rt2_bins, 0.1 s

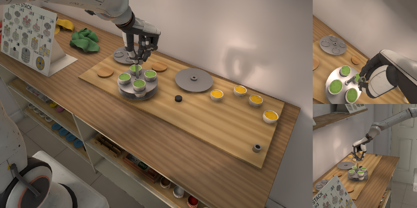R 636 113 1041, 1 -1 -100, 100 -2 1, 14, tips 22 48 176, 34 83 178, 9 83 178, -14 61 79, -31 60 72. Base. Camera 55 -348 1514, 60 39 -70, 55 -83 1

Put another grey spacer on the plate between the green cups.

0 129 133 127 128 128 128 255 128 128 128 128 128 128 128 128 128 128 128 128 128 128 128 128 128 128
